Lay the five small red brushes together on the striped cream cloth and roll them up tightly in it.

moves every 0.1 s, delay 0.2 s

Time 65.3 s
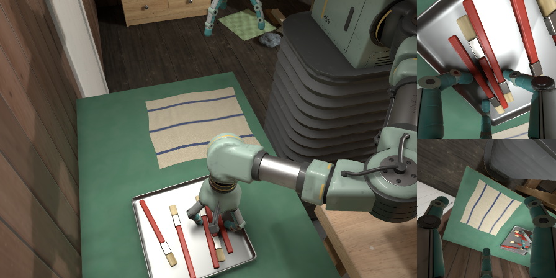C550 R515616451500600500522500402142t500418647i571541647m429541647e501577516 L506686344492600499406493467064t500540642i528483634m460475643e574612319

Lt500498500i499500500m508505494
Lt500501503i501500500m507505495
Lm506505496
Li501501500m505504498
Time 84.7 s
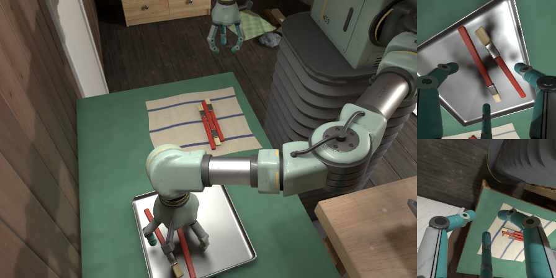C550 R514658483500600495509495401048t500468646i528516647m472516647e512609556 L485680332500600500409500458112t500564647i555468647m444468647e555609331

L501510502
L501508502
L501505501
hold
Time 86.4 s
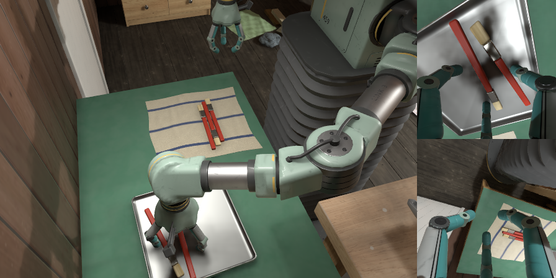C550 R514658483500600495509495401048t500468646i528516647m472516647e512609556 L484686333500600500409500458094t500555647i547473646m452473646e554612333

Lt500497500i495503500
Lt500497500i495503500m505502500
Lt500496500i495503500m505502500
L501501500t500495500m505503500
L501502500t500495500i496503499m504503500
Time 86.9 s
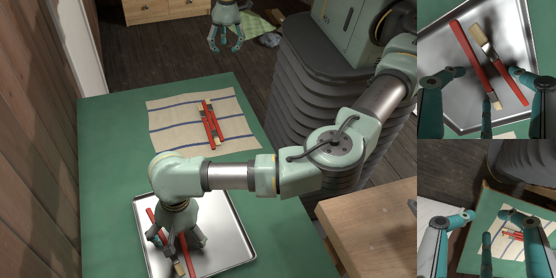C550 R514658483500600495509495401048t500468646i528516647m472516647e512609556 L484686333500600500409500458085t500552647i542476646m456475646e554612333

L501504500t500495500i496502498m504503500
L501506500t500495499i495503496m504503499
L502507500t500495498i494503494m504503499
R500499500 L502509500i495503494
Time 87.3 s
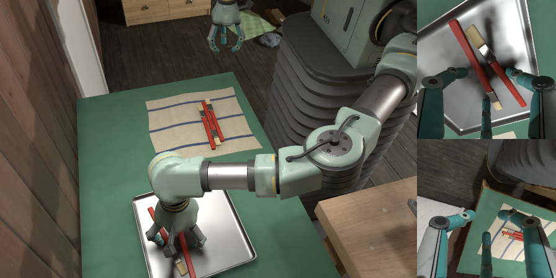C550 R514658484500600495509495401048t500468646i528516647m472516647e512609556 L484686333500600500409500458076t500547647i538478645m459476646e554612333

L502509499t500493495i496503494m507505494
L502510498t500493494i496502494m507506494
Lt500493494i496502494m507506494
L504508500t500493494i496502496m505504494
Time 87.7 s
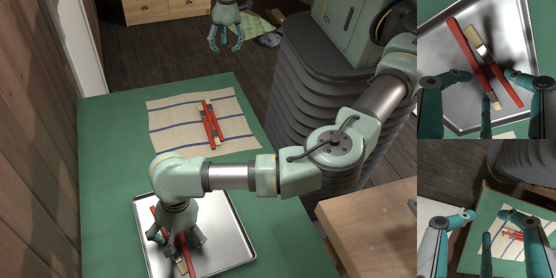C550 R514658484500600495510495401048t500468646i528516647m472516647e512609556 L484687333499600501409499458065t500543643i531482637m463478642e554613333

Li496502498m505503494
Li496502499m505503495
Lt500497498i496503500m505502497
Lt500497498i496503500m504502499
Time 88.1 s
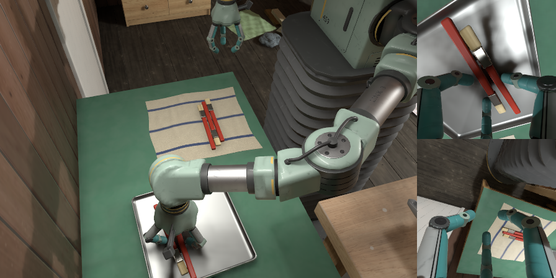C550 R514658484500600495509495401048t500468646i528516647m472516647e512609556 L484688333499600500409499458049t500535635i526485632m472484633e554614333

Lt500496498i496502500m504502500
Lt500496499i496502500m504503500
Lt500496500i496502500m504502500
Li496502500m504502500
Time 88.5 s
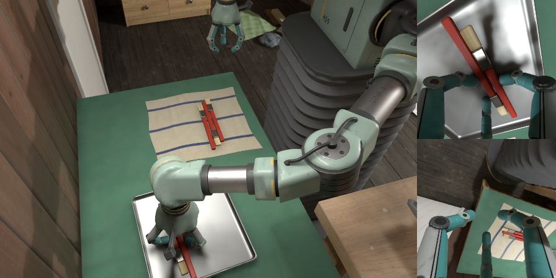C550 R514658483500600495509495401048t500468646i528516647m472516647e512609556 L484689333499600500409499458041t500532633i522488632m476486632e554614333

Lt500502500i500500501m504502500
Li501500500m504503500
Lt500498499i499501499m500501499
Lt500494499i496503498m502502498
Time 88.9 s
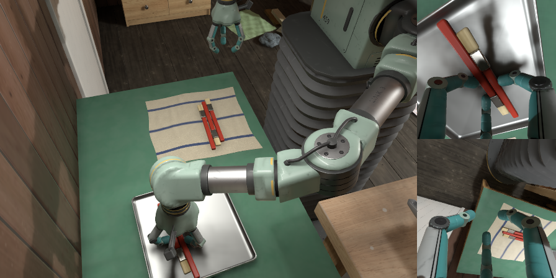C550 R514658484500600495509495401048t500468646i528516647m472516647e512609556 L484689333500600500409500458035t500532633i519489633m480488633e554614333

Lt500492498i493504497m504503497
L501497500t500492497i493505496m506504496
L502492500
L502486500t500492498i495506497m504504498
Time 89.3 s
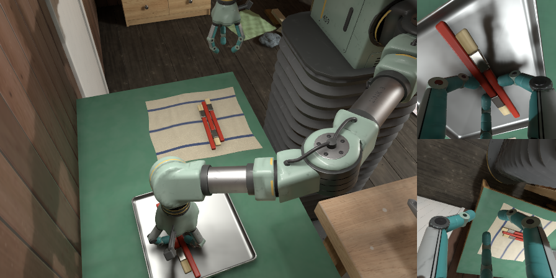C550 R514658483500600495509495401048t500468646i528516647m472516647e512609556 L484689333500600500409500458031t500529632i516488632m482489631e554614333

L501487501t500493498
L501491501m502505499
Lt500493497i497506497
hold
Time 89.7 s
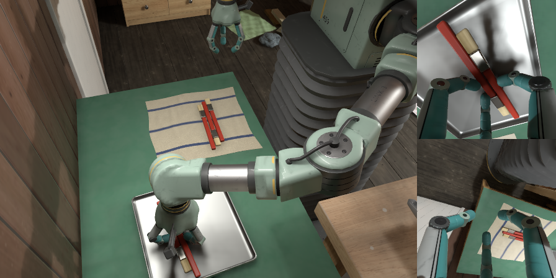C550 R514658483500600495509495401048t500468646i528516647m472516647e512609556 L484686333500600500409500458028t500528633i514488632m485489631e554612332

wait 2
Li497507497
hold
Li498507497m501505498
hold
Lt500492496
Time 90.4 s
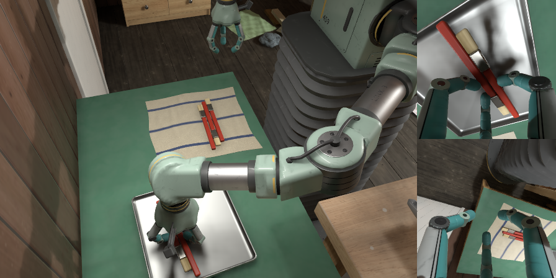C550 R514658483500600495509495401048t500468646i528516647m472516647e512609556 L484686333500600500409500458028t500528633i514489632m484489631e554612332

hold
Lm501506498
hold
hold
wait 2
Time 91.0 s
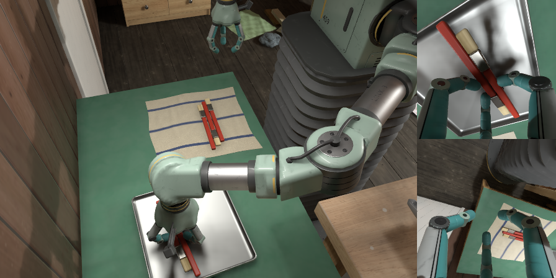C550 R514658483500600495509495401048t500468646i528516647m472516647e512609556 L484686333500600500409500458028t500528633i514489632m484489631e554612332

hold
hold
Lm500506498
Li499507497
Li499507498
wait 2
Lm500506499
hold
Li500507498
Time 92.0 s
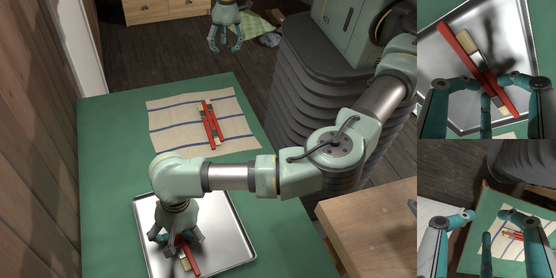C550 R514658483500600495509495401048t500468646i528516647m472516647e512609556 L484686333500600500409500458028t500528633i514489632m484489631e554612332

hold
Lm500506498
hold
hold
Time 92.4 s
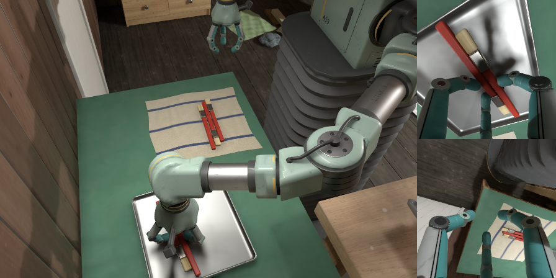C550 R514658483500600495509495401048t500468646i528516647m472516647e512609556 L484686333500600500409500458028t500529633i514489632m484489631e554612332

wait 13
L501492501
L501485501
L502475502
L503470507
L506474523500501500500
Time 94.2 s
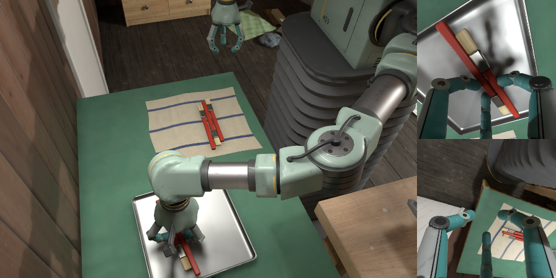C550 R514658483500600495509495401048t500468646i528516647m472516647e512609556 L484683333500600500409500458028t500529633i514489632m484489631e555610332

L509483540500502500500
L512492555500503500500
L513496563500504500500
L514498567500504500500i500507498
